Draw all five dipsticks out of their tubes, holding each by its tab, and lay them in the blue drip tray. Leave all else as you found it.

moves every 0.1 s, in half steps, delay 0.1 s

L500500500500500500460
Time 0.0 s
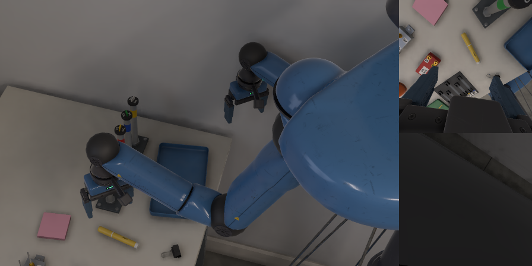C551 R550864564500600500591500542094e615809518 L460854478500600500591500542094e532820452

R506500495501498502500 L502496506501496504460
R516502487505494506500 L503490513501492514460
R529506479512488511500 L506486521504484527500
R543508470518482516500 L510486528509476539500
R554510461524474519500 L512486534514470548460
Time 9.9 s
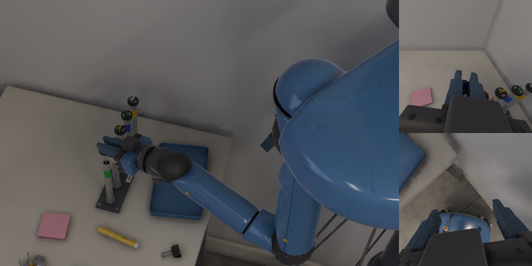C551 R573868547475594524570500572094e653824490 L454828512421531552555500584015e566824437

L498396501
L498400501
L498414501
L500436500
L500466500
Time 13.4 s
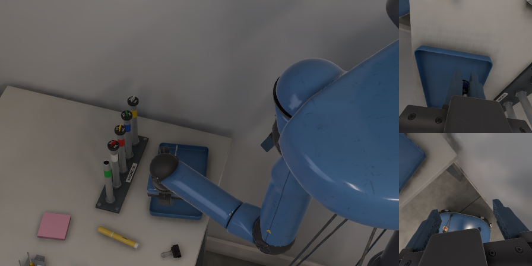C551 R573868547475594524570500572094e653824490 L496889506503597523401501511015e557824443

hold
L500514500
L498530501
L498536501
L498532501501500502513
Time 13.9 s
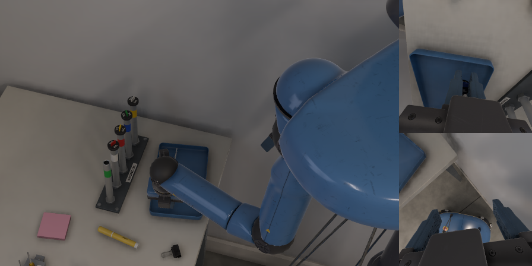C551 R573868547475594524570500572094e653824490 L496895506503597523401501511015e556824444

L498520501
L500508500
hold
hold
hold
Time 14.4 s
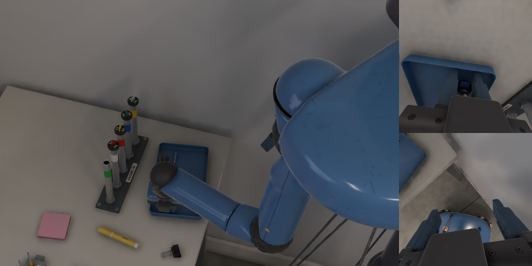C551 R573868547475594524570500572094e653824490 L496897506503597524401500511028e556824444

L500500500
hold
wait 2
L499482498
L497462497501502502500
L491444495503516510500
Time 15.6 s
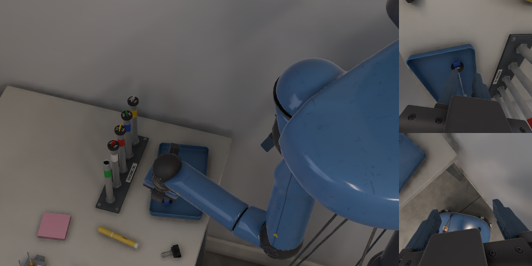C551 R573868547475594524570500572094e653824490 L491880506490594533414476544028e562824440

L474452509505560550500
L474452509502558553500
L470452511500556557500
L472454513496554558500
L472454513492552560500
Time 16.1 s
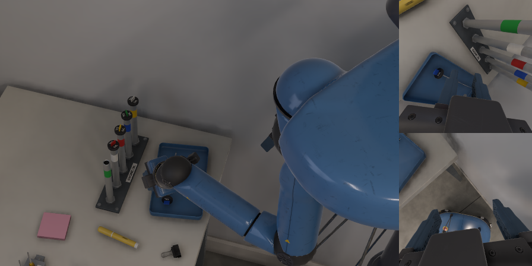C551 R573868547475594524570500572094e653824490 L482865508466580549479443579028e569823435

L473456514489550563500
L473456514486546565500
L473458517485544567500
L473462517482540566500
L471466518480534568500
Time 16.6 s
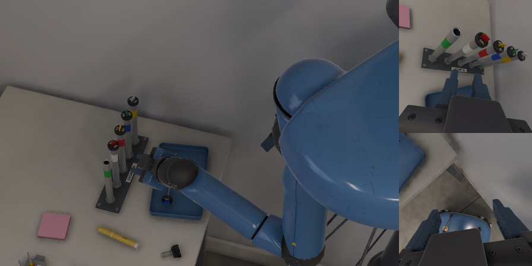C551 R573868547475594524570500572094e653824490 L475853513448560560548463579028e572823433

L465468523486524565500
L462470526494516559500
L463480525503506542500
L471490521508500522500
L484496513508498509500
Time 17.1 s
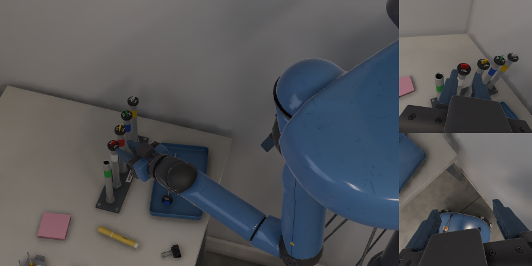C551 R573868547475594524570500572094e653824490 L465846519433534566570500571028e569823435

hold
L502500499500500500500
hold
L498500501
L489504509
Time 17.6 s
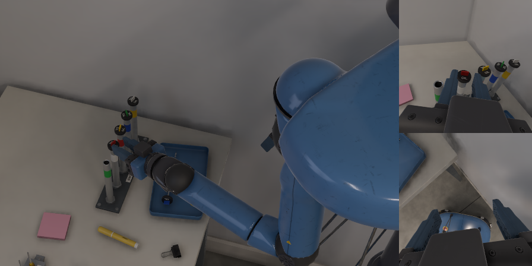C551 R573868547475594524570500572094e653824490 L464846520432531566570500572028e569823435

L481506518
L478506523
L478506523500500500472
L484502515
L492500506
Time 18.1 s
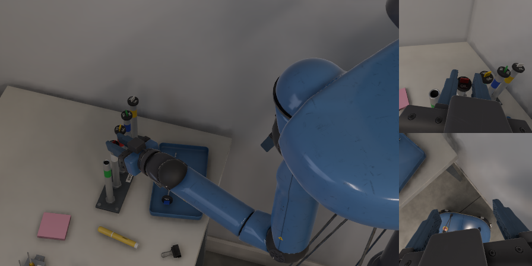C551 R573868547475594524570500572094e653824490 L459847525432531566570500572028e563824439

L498500501
hold
hold
hold
hold
L500478500
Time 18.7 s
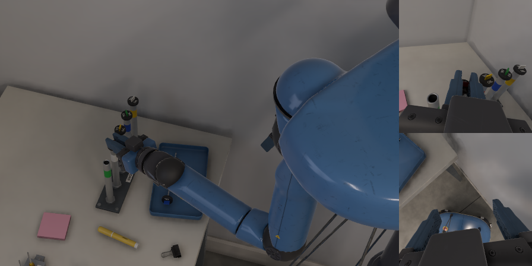C551 R573868547475594524570500572094e653824490 L458847526432531566570500572015e562824439

L500452500
L500426500
L500406500
L500394500
L500392500
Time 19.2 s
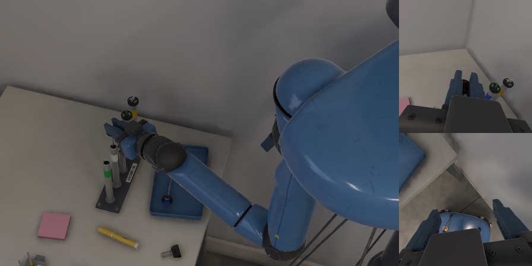C551 R573868547475594524570500572094e653824490 L458826526432531566570500572015e561824440

L498394501
L498398501
L500412500
L500434500
L500464500
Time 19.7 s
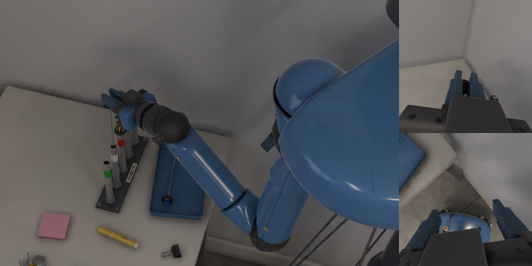C551 R573868547475594524570500572094e653824490 L458802526432531566570500572015e555824445

hold
hold
L500500500
L502500499
L516502495497500497500
L535508489495500491500
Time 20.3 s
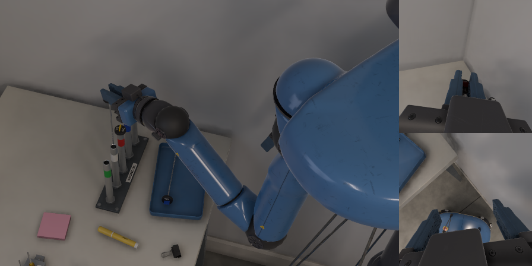C551 R573868547475594524570500572094e653824490 L459800525432531566570500572015e553824446

L557526484495498475500
L570544479499494457500
L565556475507486442500
L555564476515474433500
L548568476518466431500
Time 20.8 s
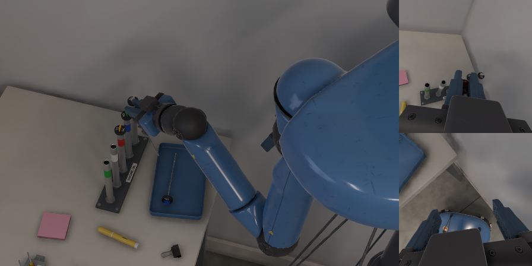C551 R573868547475594524570500572094e653824490 L476812519444556561554469578015e560824441

L544570477518462431500
L540572480517456435500
L540572480512454436500
L542574479511452437500
L541576477509448438500
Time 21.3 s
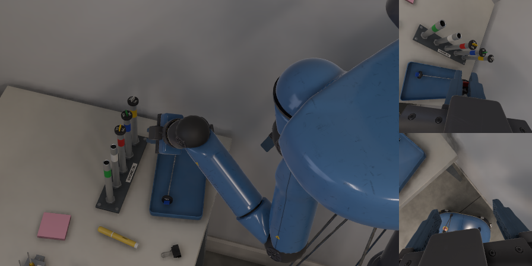C551 R573868547475594524570500572094e653824490 L486830514461576553497442581015e563824438

L540576480506446441500
L539576481501444445500
L537576482498442447500
L539576484495438447500
L539576484492436449500
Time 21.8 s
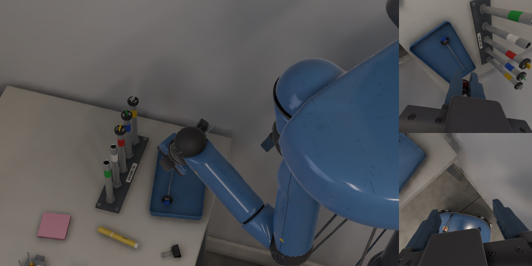C551 R573868547475594524570500572094e653824490 L499854508484591537423465553015e566824436

L537576485491438454500
L535584487488442460500
L534592488488448466500
L525592493492466478500
L515582496496486493500
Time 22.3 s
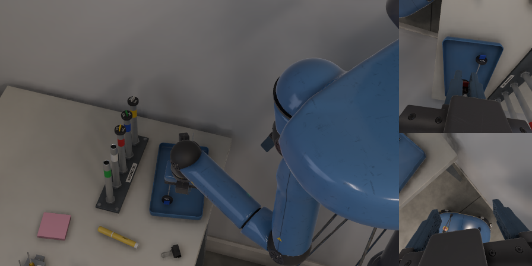C551 R573868547475594524570500572094e653824490 L508879505502597524400500510015e565824436

L507562496
L503540497
L502518499
hold
hold
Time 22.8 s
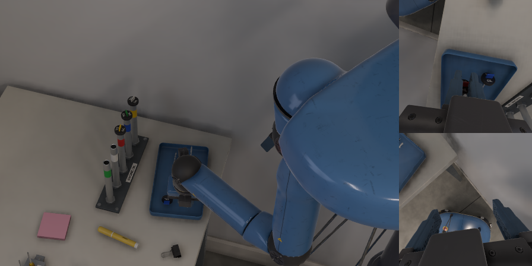C551 R573868547475594524570500572094e653824490 L509889505502597523400500508015e565824436

hold
L500516500
L500532500502498499500
L500536500
L499532498500500500513
L500522500
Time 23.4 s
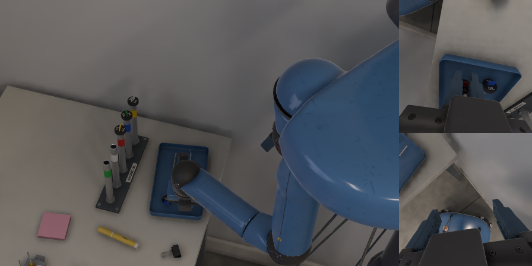C551 R573868547475594524570500572094e653824490 L509895505502597524400500507015e564824437

L498508501
L500502500
hold
hold
hold
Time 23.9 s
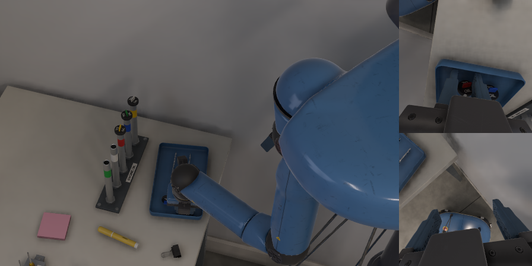C551 R573868547475594524570500572094e653824490 L509898505502597524400500508028e564824437

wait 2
L499484498
L499464498
L491444502501506507500
L484430505501516514500
L476428512500532531500
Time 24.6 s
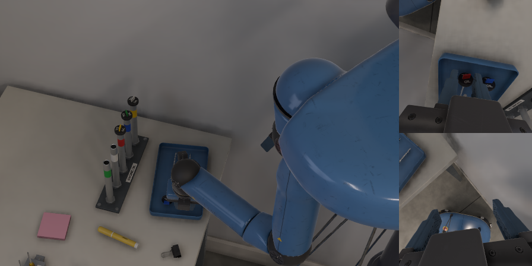C551 R573868547475594524570500572094e653824490 L507888505499597524401496511028e566824435

L470434520499544547500
L468440524495550553500
L466444525491550556500
L466448528487548557500
L464450529481546556500
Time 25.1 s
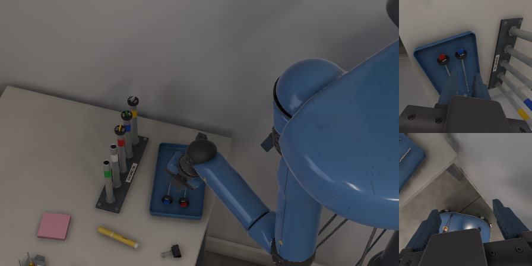C551 R573868547475594524570500572094e653824490 L500872510470591527422460548028e567823432

L463452533477542557500
L464454535473540558500
L465456536469538557500
L466458538465534555500
L465460539460530556500
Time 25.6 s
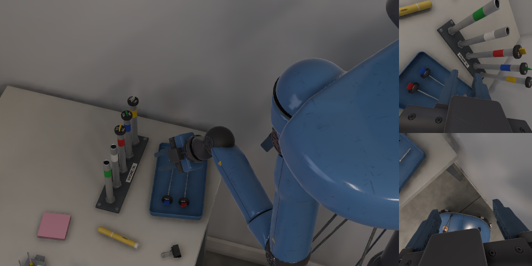C551 R573868547475594524570500572094e653824490 L489859519435571527476448582028e563824432

L465462539459528557500
L465466539457522555500
L462468539457516555500
L455472539466506556500
L452476536478498552500
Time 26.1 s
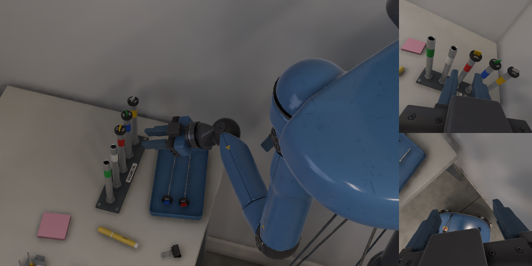C551 R573868547475594524570500572094e653824490 L478848531409535521519489598028e557824445

L460484527491496536500
L470492514499496521500
L483496504
hold
hold
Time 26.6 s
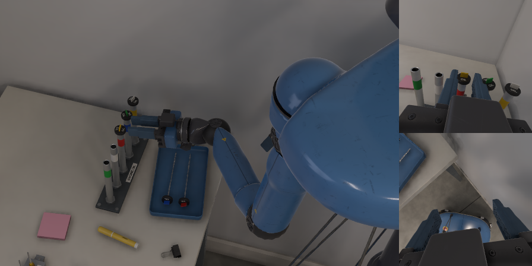C551 R573868547475594524570500572094e653824490 L470846537402513517517500598028e554824453

hold
L487504503
L474508506
L467506507501500502500
L468506505501500502472
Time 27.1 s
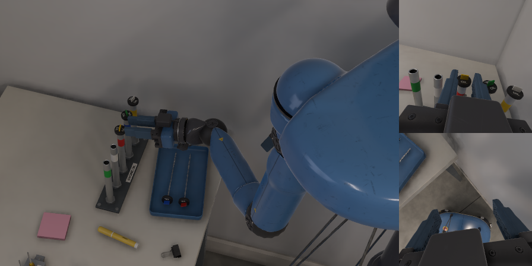C551 R573868547475594524570500572094e653824490 L467846537402513517517500598028e554823454

L478502502500500500500
L491500502
hold
hold
hold
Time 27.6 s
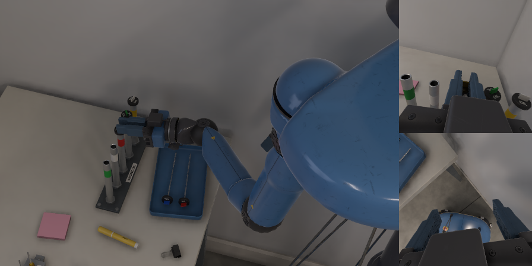C551 R573868547475594524570500572094e653824490 L462847538402512517518500598015e552823457

hold
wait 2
L499478498
L499454498
L500426500
L500404500
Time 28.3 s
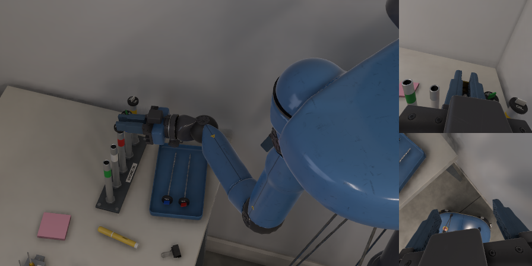C551 R573868547475594524570500572094e653824490 L462840538402513517518500598015e552823455

L500394500
L500392500
L500392500
L500396500
L500414500
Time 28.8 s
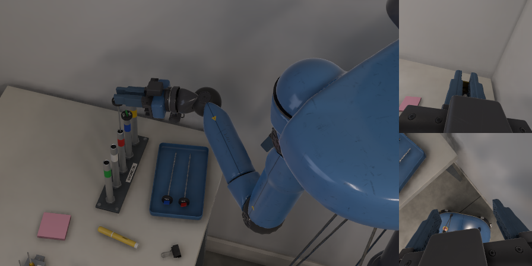C551 R573868547475594524570500572094e653824490 L462811538402513518518500598015e551823457

L500434500
L500464500
L500488500
hold
hold
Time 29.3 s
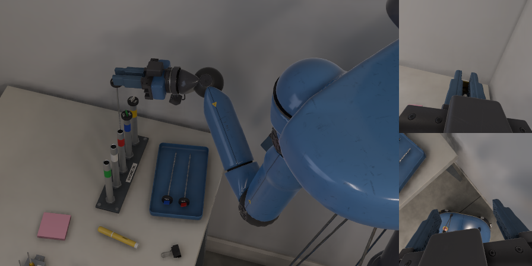C551 R573868547475594524570500572094e653824490 L462799538402512517518500598015e550822460

L516504497499500496500
L536512494496500488500
L556534499484502474500
L565556507470504463500
L561576518452512460500
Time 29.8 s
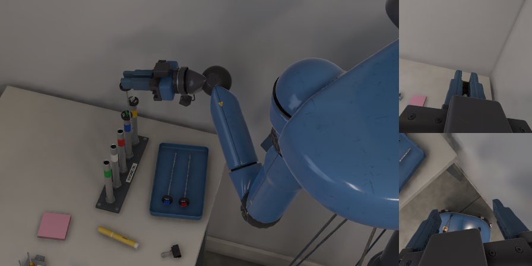C551 R573868547475594524570500572094e653824490 L469803537404523517518503598015e552822459

L553588527439522460500
L544594529436530459500
L538596528437534458500
L533598527443540459500
L533598527447544458500
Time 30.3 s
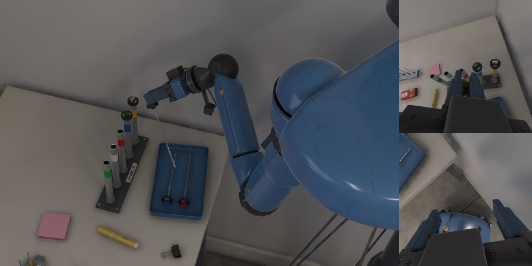C551 R573868547475594524570500572094e653824490 L484830545427568510551544574015e549820469

L531598526452548457500
L529598523457552457500
L528600521463556455500
L526600520468556454500
L524600517474554459500
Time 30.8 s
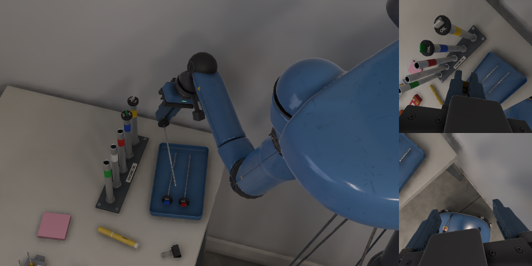C551 R573868547475594524570500572094e653824490 L492858551465594502592534518015e542815479

L520600515482548465500
L514596511492530478500
L508584506497512490500
L504564502500504497500
L501540502
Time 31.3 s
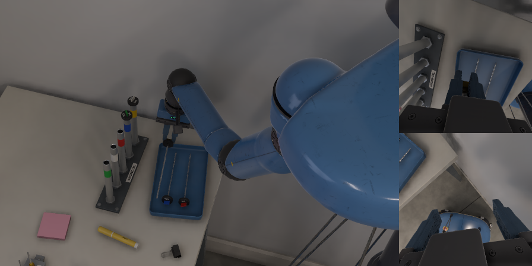C551 R573868547475594524570500572094e653824490 L496883554487599497598512486015e538811485

L500518500
L500504500
hold
hold
L500514500
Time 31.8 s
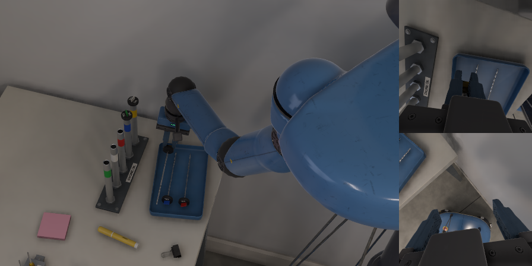C551 R573868547475594524570500572094e653824490 L496888555487599498598512486015e537811486

L500530500
L498534501
L498532501500500500510
L500522500500500500509
L500508500
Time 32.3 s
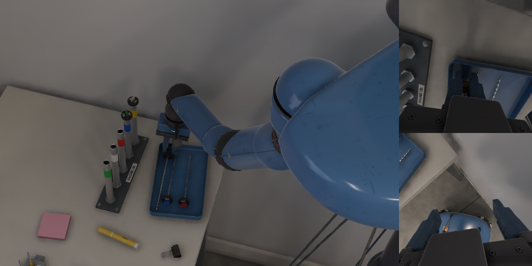C551 R573868547475594524570500572094e653824490 L496897555488599498598512486015e536808490

hold
hold
hold
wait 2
L502484499
L502466499
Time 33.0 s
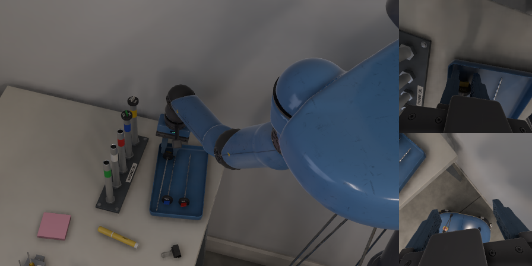C551 R573868547475594524570500572094e653824490 L496896555487599498598512486024e536809489

L497446497507496502500
L491430495517494505494
L487428490532490508500
L483430488544484510500
L478428482554482510500
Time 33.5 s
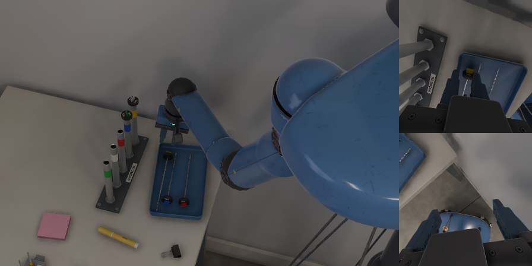C551 R573868547475594524570500572094e653824490 L495881554484598511598517493021e541816477

L470422478563482508500
L463420476571482504500
L459422474574482502500
L453428474572484500500
L450434474571488499500
